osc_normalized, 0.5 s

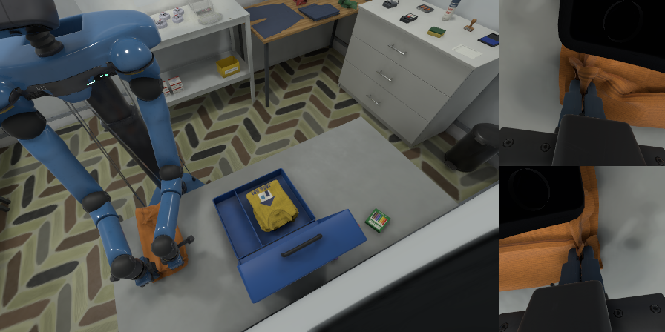R 595 -58 797, 1 6 -100, 100 7 1, 6. L 584 54 797, 1 -7 -100, -100 -8 0, 7. Base. Camera 915 330 1823, -53 15 -83, 38 92 -8

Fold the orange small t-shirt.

[-0.194, -0.023, 0.211, 0.064, -0.158, 0.001, 1.00, -0.195, -0.002, 0.214, -0.031, -0.178, -0.004, 0.86, 0.000, 0.000, 0.000]
